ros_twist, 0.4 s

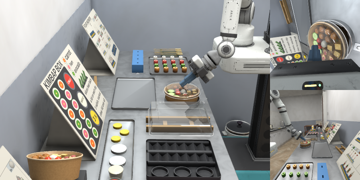R 383 419 89, 75 3 -66, -66 0 -75, 0. Base. Camera 558 1808 664, 2 -92 -40, -100 -2 0

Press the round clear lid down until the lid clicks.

twist: {linear: {x: -0.002, y: 0.000, z: 0.026}, angular: {x: 0.00, y: 0.00, z: 0.00}}
gripper: {position: 0.000}
cmd_vel: {linear: {x: 0.000, y: 0.000}, angular: {z: 0.000}}
